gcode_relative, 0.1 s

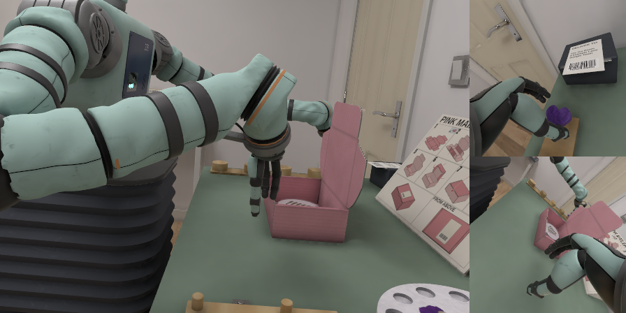R 374 -266 934, 3 7 -100, 34 94 7, 59, tips 12 3 105, 18 75 106, 4 76 106. L 700 380 869, 24 -17 -96, -67 -74 -3, 59, tips 13 -3 105, 17 -75 106, 3 -75 105. Base. Camera 324 -799 1117, 0 98 -21, 100 1 8

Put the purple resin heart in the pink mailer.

T1 G91 G1 X0.0 Y0.0 Z0.0 A0.0 B0.0 C0.0 S59.4
T2 G91 G1 X-0.1 Y0.6 Z-6.4 A0.0 B0.0 C0.0 S53.7
T2 M100 (index) 0.0 1.4 0.0
T2 M100 (middle) 0.0 2.0 0.0
